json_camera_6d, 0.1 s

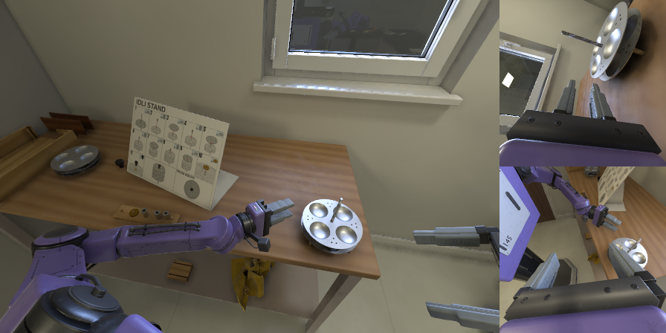R 267 153 312, -76 20 62, 32 -71 63, 94. L 109 122 614, 88 -23 41, -3 84 55, 29. Base. Head 27 41. Camera 1412, 0 -75 -66
{"right": {"position": [0.267, 0.153, 0.312], "rotation": [-0.567, -0.672, -0.477, 0.317, -0.712, 0.626], "gripper": 0.094}, "left": {"position": [0.109, 0.122, 0.614], "rotation": [0.467, 0.495, -0.732, -0.029, 0.837, 0.547], "gripper": 0.029}, "base": [0.000, 0.000, 0.000], "head": [0.469, 0.722]}

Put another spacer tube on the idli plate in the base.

{"right": {"position": [0.267, 0.153, 0.312], "rotation": [-0.567, -0.672, -0.477, 0.317, -0.712, 0.626], "gripper": 0.094}, "left": {"position": [0.078, 0.066, 0.621], "rotation": [0.601, 0.326, -0.730, 0.010, 0.910, 0.415], "gripper": 0.029}, "base": [0.000, 0.000, 0.000], "head": [0.469, 0.722]}
